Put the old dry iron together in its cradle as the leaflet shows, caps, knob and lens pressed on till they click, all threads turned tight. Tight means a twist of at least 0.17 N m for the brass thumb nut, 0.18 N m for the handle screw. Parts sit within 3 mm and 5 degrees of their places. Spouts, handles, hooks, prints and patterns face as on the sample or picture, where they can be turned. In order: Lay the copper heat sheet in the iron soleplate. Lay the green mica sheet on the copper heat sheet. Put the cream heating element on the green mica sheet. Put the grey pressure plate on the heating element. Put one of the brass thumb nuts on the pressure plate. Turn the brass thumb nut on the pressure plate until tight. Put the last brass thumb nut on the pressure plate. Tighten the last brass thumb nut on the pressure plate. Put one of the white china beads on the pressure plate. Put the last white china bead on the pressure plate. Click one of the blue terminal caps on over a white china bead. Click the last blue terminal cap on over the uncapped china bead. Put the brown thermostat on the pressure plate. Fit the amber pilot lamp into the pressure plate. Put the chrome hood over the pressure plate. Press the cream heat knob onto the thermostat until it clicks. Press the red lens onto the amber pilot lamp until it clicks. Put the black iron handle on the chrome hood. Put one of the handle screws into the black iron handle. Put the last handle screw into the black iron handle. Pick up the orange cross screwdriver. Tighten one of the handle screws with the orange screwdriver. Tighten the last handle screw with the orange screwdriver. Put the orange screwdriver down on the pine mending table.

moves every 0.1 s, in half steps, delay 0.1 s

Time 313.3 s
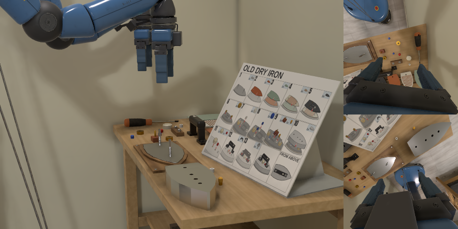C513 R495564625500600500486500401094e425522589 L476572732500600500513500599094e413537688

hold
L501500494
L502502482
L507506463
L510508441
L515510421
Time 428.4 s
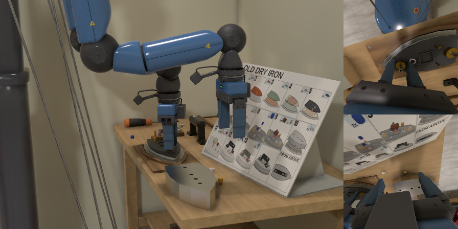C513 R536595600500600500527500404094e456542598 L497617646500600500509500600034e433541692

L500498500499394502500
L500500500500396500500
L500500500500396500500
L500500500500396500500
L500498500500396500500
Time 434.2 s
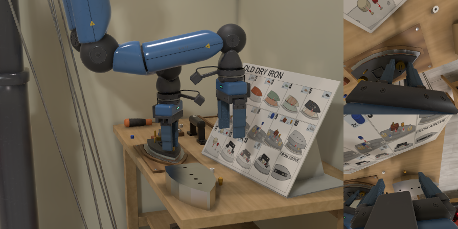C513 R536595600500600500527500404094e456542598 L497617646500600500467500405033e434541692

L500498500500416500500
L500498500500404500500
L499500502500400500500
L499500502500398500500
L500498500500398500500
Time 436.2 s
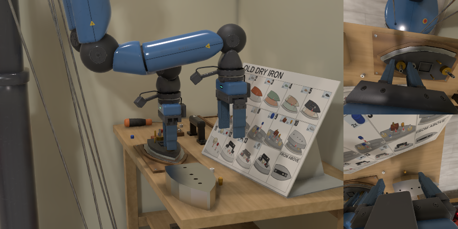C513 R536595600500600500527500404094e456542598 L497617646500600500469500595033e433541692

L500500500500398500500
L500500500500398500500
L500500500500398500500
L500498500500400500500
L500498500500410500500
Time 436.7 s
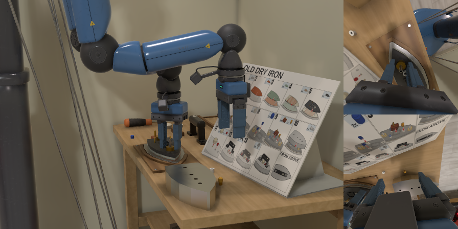C513 R536595600500600500527500404094e456542598 L497617646500600500402500518033e434541692

L500500500500428500500
L500500500500458500500
hold
hold
L499500502500502500467
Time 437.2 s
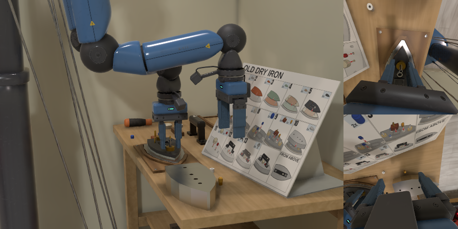C513 R536595600500600500527500404094e456542598 L497617646500600500401500484033e434541692

hold
hold
hold
hold
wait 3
L501500498500530500500
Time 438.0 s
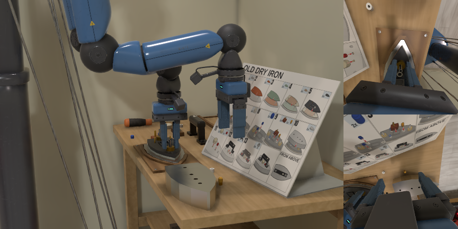C513 R536595600500600500527500404094e456542598 L497617646500600500401500484023e434541692

L501500498500562500500
L501500498498582499500
L501500498498594499500
L500500500500600500500
L501500498500602500500
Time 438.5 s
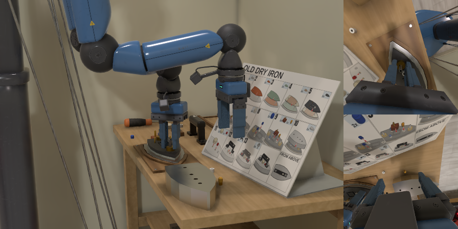C513 R536595600500600500527500404094e456542598 L497617646500600500413500550023e434541692

L501500498500602500500
L501500498498600499500
L501500498498600499500
L501500498500602500500
L501500498500602500500
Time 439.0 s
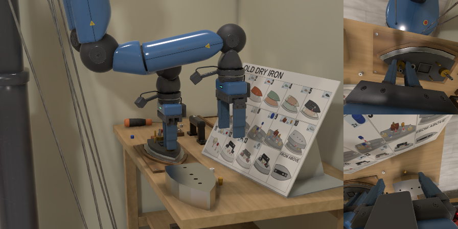C513 R536595600500600500527500404094e456542598 L497617646500600500482500598023e434541692

L501500498498602499500
L501500498498600499500
L501500498500600500500
L501500498500602500500
L501500498500602500500
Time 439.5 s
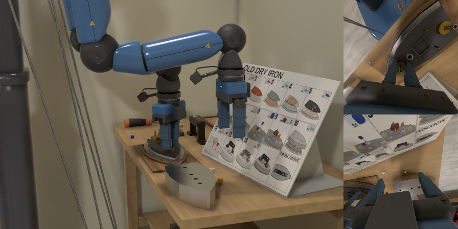C513 R536595600500600500527500404094e456542598 L497617646500600500571500570023e434541692

L501500498500600500500
L501500498500602500500
L501500498500602500500
L501500498499602502500
L500500500499600502500
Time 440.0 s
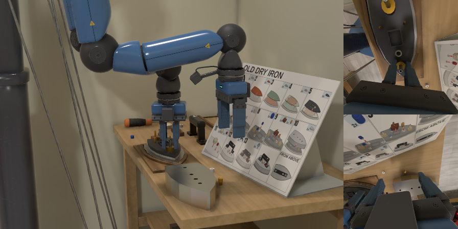C513 R536595600500600500527500404094e456542598 L497617646500600500598500481023e434541692

L501500498500600500500
L501500498500602500500
L501500498500600500500
L501500498500588500500
L501500498500572500500
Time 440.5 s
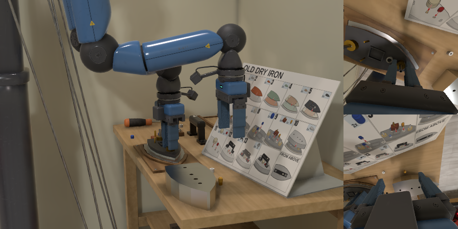C513 R536595600500600500527500404094e456542598 L497617646500600500541500409023e434541692

L501500498500542500500
hold
L500500500500504500500
hold
hold
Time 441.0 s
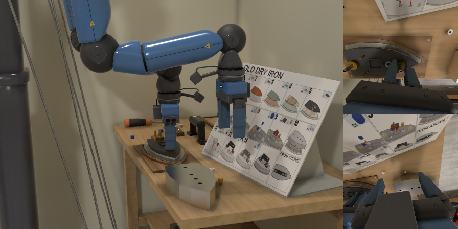C513 R536595600500600500527500404094e456542598 L497617646500600500508500400023e434541692

L498500499500502500510
hold
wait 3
L500500500
hold
hold
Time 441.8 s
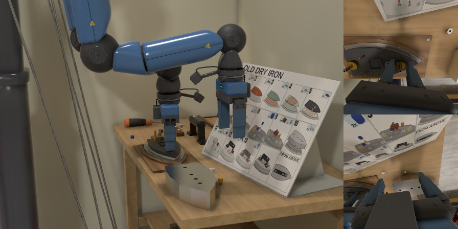C513 R536595600500600500527500404094e456542598 L497617646500600500507500400033e434541692

R494506508 L502486501
R487516518 L506472502
R474532531 L527470508500498500500
R465546544500500500460 L547476520500494500500
R462558551500498500460 L548484546500486500500
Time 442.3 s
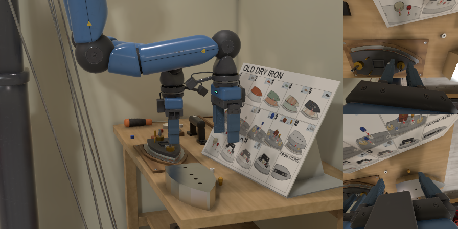C513 R531602607500600500527500404094e452542598 L502612648500600500510500400033e436540691

R461564556500498500460 L536492575500482500500
R465564554 L522494597500480500500
R474558545501500498460 L511492606501478498500
R488544529503500500460 L503492610501476498500
R500528513502500501469 L500490610500476500493
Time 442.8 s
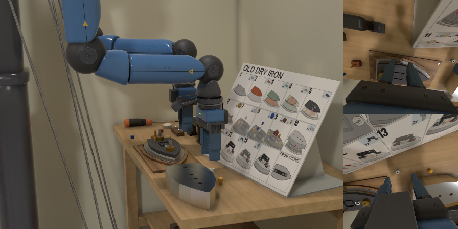C513 R523617619500600499528499404050e448542598 L508610671500600500527500404033e434541696

R505512504 L498490609500478500500
L498492609503478500500
L497492610503476500500
L496492612502476501500
L497492610502478501500
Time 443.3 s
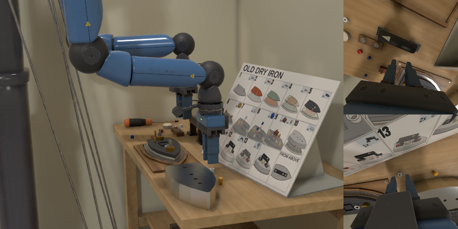C513 R524620620500600500527500404026e449542598 L508607705500600499550499413026e428542702

L498492609503478500500
L498494609503478500500
L497498610500476500500
L497508610500476500500
R500500500 L496522605502478501500
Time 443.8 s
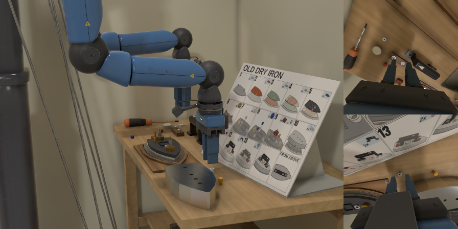C513 R524620620500600500527500404026e449542598 L507606732500600499566499425026e431542705

L495544584503482500500
L492562557503486500500
L494556528
L497538508
L498518499
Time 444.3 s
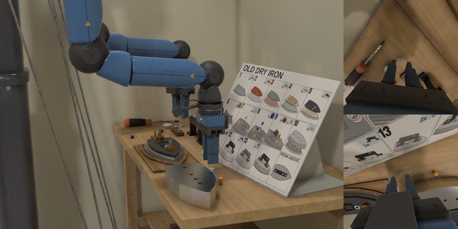C513 R524620620500600500527500404026e449542598 L505619749500600499575500434026e437540711

hold
hold
hold
R502506501
R503512502
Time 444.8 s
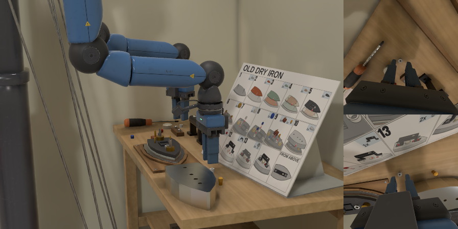C513 R524620620500600500527500404026e449542598 L505620748500600500575500434026e437540711

R505520504
R505526504
R502524501
R499516502
hold
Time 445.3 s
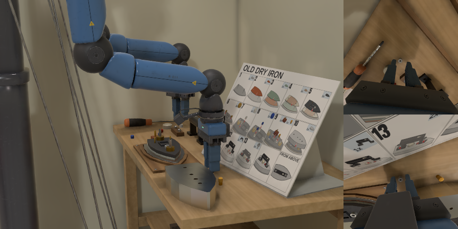C513 R525626620500600500527500404026e452542599 L505620748500600500575500434026e437540711

hold
R498500499501500498474
hold
hold
hold
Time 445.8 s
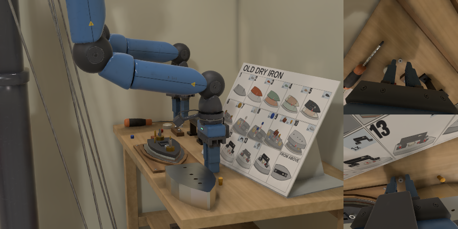C513 R525626620500600501527500404025e452542599 L505620748500600500575500434026e437540711

hold
hold
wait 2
R500486500
R498468503
R488446513
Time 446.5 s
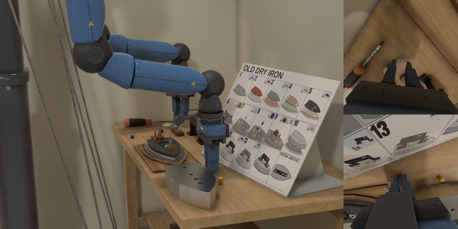C513 R525625620500600501527500404012e451542599 L505620748500600500575500434026e437540711

R474430528
R456436549499502502500
R440450567499504502500
R431466576500504500500
R428478579
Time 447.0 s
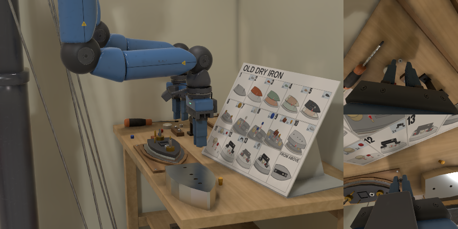C513 R516610631500600499526499403012e444542596 L505620748500600500575500434026e437540711

R427486580502504501500
R427492580
R426494582502504501500
R427496583
R435502576500502503500
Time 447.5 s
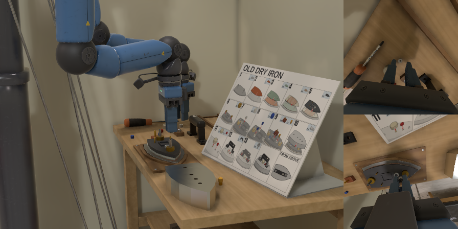C513 R496606652501600500523499403012e443542592 L505620748500600500575500434026e437540711

R446506565500502503500
R469512544502502501500
R490518523
R500514507
hold
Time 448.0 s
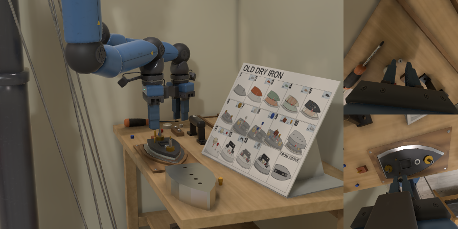C513 R485608667500600500521500402012e448542596 L505620748500600500575500434026e437540711

hold
hold
hold
hold
hold
R500508500
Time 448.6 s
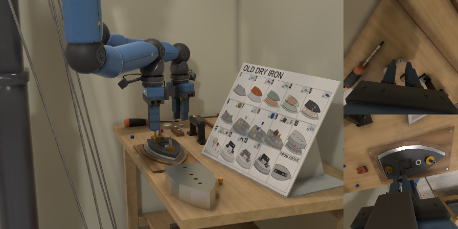C513 R485609667500600500521500402012e448542597 L505620748500600500575500434026e437540711

R499518502
R499518502
R499516502
R500512500
R500508500
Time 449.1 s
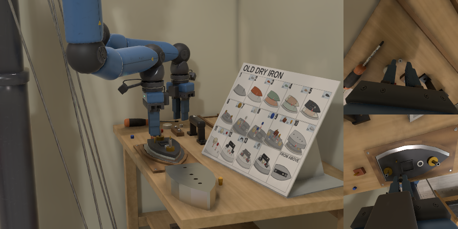C513 R484613667500600500521500402012e448542597 L505620748500600500575500434026e437540711

R500506500
R500506500
hold
hold
hold
R500502500
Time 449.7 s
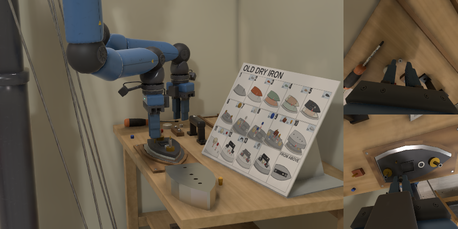C513 R485614667500600500521500402012e448542597 L505620748500600500575500434026e437540711

R500508500
R500514500
R500516500
R500514500
R498510499
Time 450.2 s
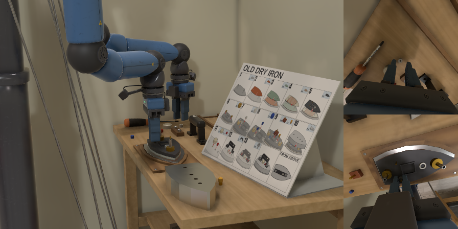C513 R485618667500600500521500402012e448542598 L505620748500600500575500434026e437540711

hold
hold
R498504499500500500510
hold
hold
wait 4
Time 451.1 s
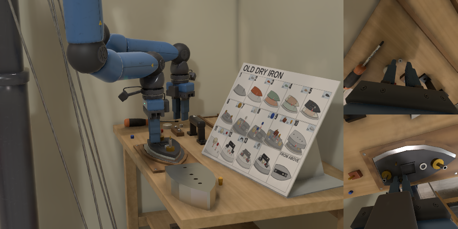C513 R485618667501600500521500402012e448542598 L505620748500600500575500434026e437540711

R500504497499500502500
hold
hold
R501490496 L502504501
R502472491 L500512503
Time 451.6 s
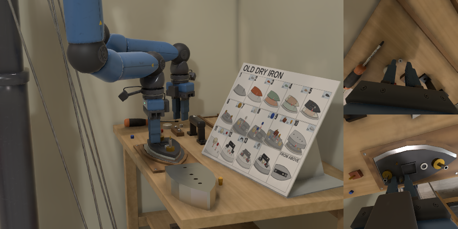C513 R485618668500600500521500402021e449542598 L505620748500600500575500434026e437540711

R510448480500504500500 L499520504
R522432461500508500500 L498526503
R536442435500512500500 L499522502
R548460416500514500500 L500514500
R553478407500516500500
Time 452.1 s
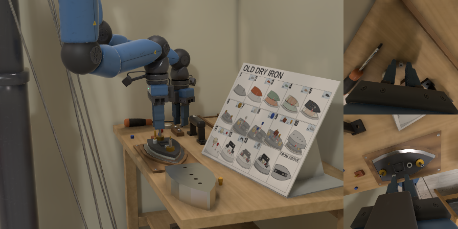C513 R490605659500600500516500401022e445542592 L505626749500600500575500434026e439540713

R555490404498516499504 L501500498500500500473
R556498402498516499500 L500500500
R556500402498516499500
R556500402498516499500
R556502402497516500500
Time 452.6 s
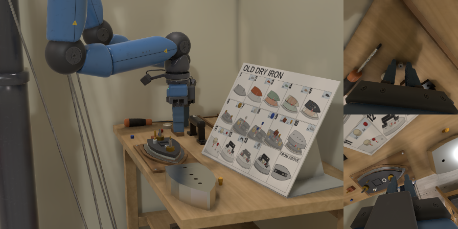C513 R504602633500600501501501400024e436541590 L505626749500600500575500434026e440540713

R556506402497514500500
R558510403498514499500
R558520406498516499500
R556534409498516499500
R550552427498514499500
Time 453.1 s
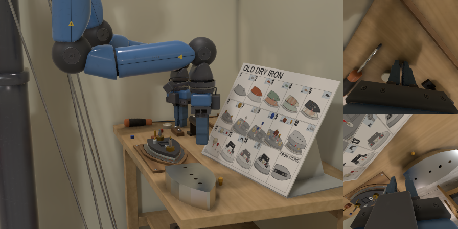C513 R520604607500600501486501401026e441542597 L505627749500600500575500434012e439540713

R540564447498510499500
R524556471
R511538488498502499500
R502520497
R500506500498500499500
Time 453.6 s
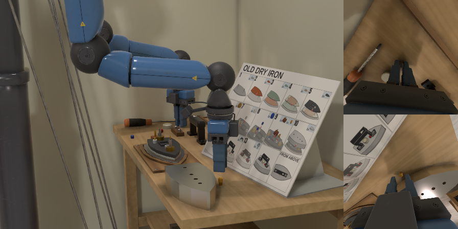C513 R529619594500600501479501402026e451542598 L505627749500600500575500434012e439540713

hold
hold
L501486498
L499470494
L496454469
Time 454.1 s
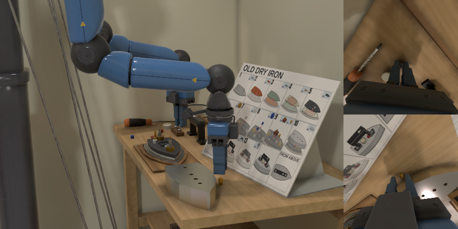C513 R529619595500600500479500402026e451542598 L505624749500600500575500434012e438540712

L494446441
L493452417
L489464402
L488476393
L489482392
